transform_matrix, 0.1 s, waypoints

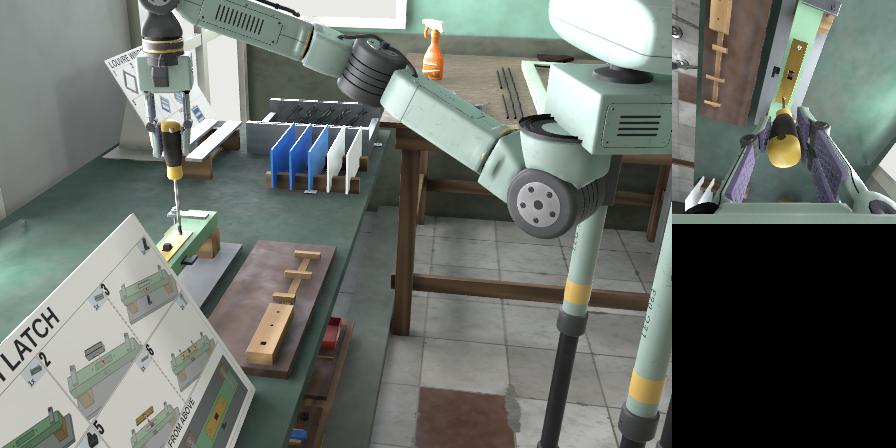R 822 -181 1063, 0 0 -100, 100 8 0, 32. Base. Camera 599 956 1419, -4 -91 -41, -100 4 1
matrix: -0.077 0.997 0.005 0.822 0.997 0.077 0.000 -0.181 0.000 0.005 -1.000 1.063; gripper: 0.032
base: 0.000 0.000 0.000

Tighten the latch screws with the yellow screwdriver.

matrix: 0.202 0.979 -0.004 0.823 0.979 -0.202 -0.003 -0.180 -0.004 -0.003 -1.000 1.061; gripper: 0.022
base: 0.000 0.001 0.000
